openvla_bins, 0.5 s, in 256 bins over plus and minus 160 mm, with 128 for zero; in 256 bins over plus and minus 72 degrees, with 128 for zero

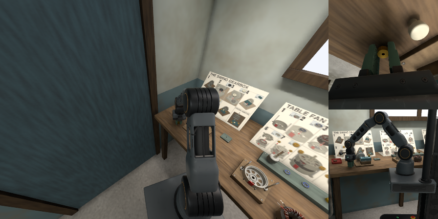R 107 92 826, 1 73 68, 100 -4 3, 20. Base. Camera 650, 0 -74 -68

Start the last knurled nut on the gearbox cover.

147 106 86 127 69 74 0 128 128 128
